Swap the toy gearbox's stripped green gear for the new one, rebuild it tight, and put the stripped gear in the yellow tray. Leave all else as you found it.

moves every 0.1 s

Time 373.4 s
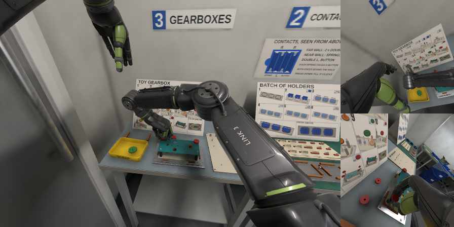C530 R489596362500600500600500494017t515530624i524562626m506563625r490543556l478542551e528534327 L464514349501600500509500400096t515512623i521394624m504394625r487393621l472396602e440507267

R500498499499472500500t500497500i500503500m501503500e512488498
R501498499499456500500t500496500i500504500m500504500
R501498499499448500500t500495500i500507500m500506500r500498504l501498503
R501498499499446500500t499495500i500505500m500504500r500499503l500499503e537485498
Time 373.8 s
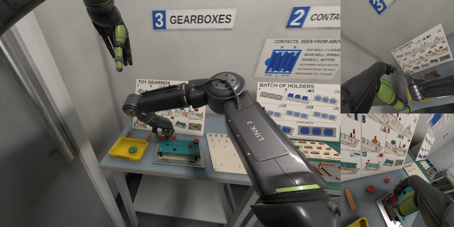C530 R489595362500600500586500550027t515526625i524567626m506567625r490543557l478542551e537528327 L464513349501600500509500400096t515512623i521394624m504394625r487393621l472396602e440507267

R500499499498446500500t500498500r500498507l500499503
R500499498498446500500r500500504l501497504
R499499498498446500500t500501500i500499500r500500504l501498504e550501497
R499500498498446501500r500500502
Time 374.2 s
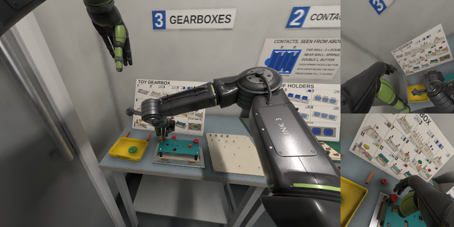C530 R489595362501600500522500598031t515523624i524570626m507570625r490541563l479539557e557525326 L464513349501600500509500400096t515512623i521394624m504394625r487393621l472396602e440507267

R500500498498446501500r500500502l500500502e550512494
R500500498498447501500
R499500499499452501500r500500501l500500502
R499500499499457501500r500499501
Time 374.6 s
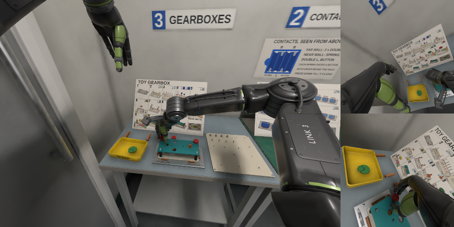C530 R489595362501600500446500584030t515524625i524569626m507570625r490541565l478539559e575532323 L464513350501600500509500400096t515512623i521394624m504394625r487393621l472396602e439507267

R500499499498460501500e518514497
R500499499498462501500r500499501
R499499499498462500500e504526506
R499499499499461500500e499536510
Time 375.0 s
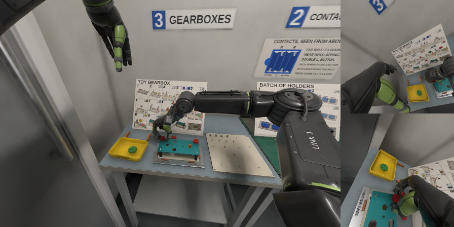C530 R489594362501600500409501541030t515524625i524569626m507570625r490540566l478539560e580540324 L464513350501600500509500400096t515512623i521394624m504394625r487393621l472396602e440507267

R499499499499458501500e491538512
R500499499499456501500e482533513
R500499499499452500500
R500499499499448500500
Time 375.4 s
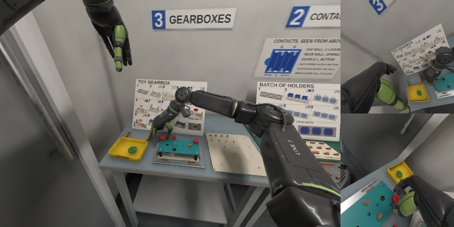C530 R489595362501600501403501477030t515524625i524569626m507570625r490540566l478539560e573553329 L464513349500600500509500400096t515512623i521394624m504394625r487393621l472396602e439507267

R500499499498445500500
R500499499498445500500e442498511
R499498499499459500500
R499497499500481500500
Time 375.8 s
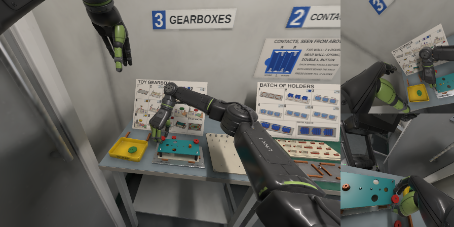C530 R489595362500600499444499417030t515524625i524569626m507570625r490540566l478539560e553554333 L464514349501600500509500400096t515512623i521394624m504394625r487393621l472396602e440507267

hold
R501499499
hold
hold
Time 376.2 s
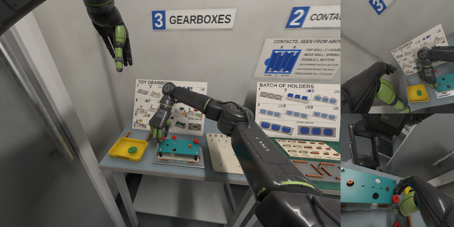C530 R489595362500600500447500415030t515524625i524569626m507570625r490540566l478539560e551554333 L464514349500600500509500400096t515512623i521394624m504394625r487393621l472396602e439507267

Rt500505500i500493500m500495500
R499499500501501499500
R500499500501502500500t500505500m500495500
R500499499500503500500t500501499i499498499m500499499
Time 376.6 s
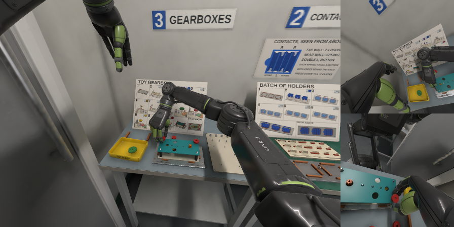C530 R489595362501600500446501416022t515527625i524563626m507565625r490540566l478539560e551554333 L464514349501600500509500400096t515512623i521394624m504394625r487393621l472396602e439507267

R500499498500506500500t500506499i499496499m500498499r500500499l501500499
R499499498501510500500t501513497i499493498m499495498r500500497l501500497
R499499498501521500500t502519494i499491497m499493497
R500500498501532500500r500500497l501500497e534498495
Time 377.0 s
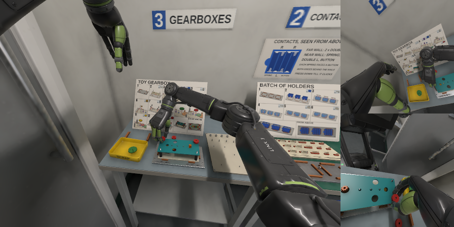C530 R489595362501600500431501427017t515530624i524561625m506563624r490540564l479539557e557554333 L464514349501600500509500400096t515512623i521394624m504394625r487393621l472396602e440507267

R500500497501542500500t502516495i498491497m500494498r500500497l501501497
R500500497501548500500t502513497i498492498
R500501497501550500500t503515496r500500497l500500498e540491486
R500501498502550499500t504518494i498490497m500492497r500501497l500500498
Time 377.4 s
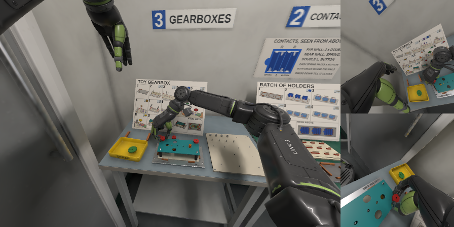C530 R489595362501600500401501487017t514530624i524561625m506563624r490540560l479540554e575551328 L464513349501600500509500400096t515512623i521394624m504394625r487393621l472396602e440507267

R500501498501546499500l500500498e522482488
R500501499501542500500r500501498l500501498
R500501499502540500500t504518495r500501498
R500501499502540499500e499483497
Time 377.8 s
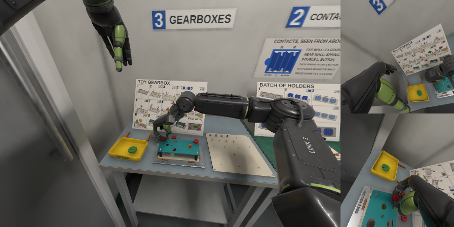C530 R489595362500600500413500549017t514530624i523561625m506563624r490541557l479540552e582544324 L464513349501600500509500400096t515512623i521394624m504394625r487393621l472396602e440507267

R501501499502541499500
R501501499502543499500r499501499l500501499e481484504
R501500500501547499500
R501500500501550498500
